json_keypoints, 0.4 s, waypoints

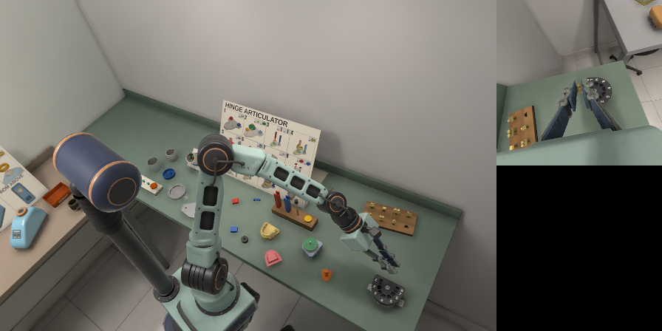R 442 -350 135, 17 -65 -74, -97 -24 0, 13. Base. Camera -72 -551 1191, 36 58 -73, 72 -67 -18
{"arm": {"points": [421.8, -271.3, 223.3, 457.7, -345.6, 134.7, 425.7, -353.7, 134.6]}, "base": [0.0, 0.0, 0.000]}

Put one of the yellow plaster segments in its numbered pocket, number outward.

{"arm": {"points": [365.7, -287.3, 200.6, 395.7, -363.4, 111.7, 368.9, -369.0, 111.7]}, "base": [0.0, -0.1, 0.000]}
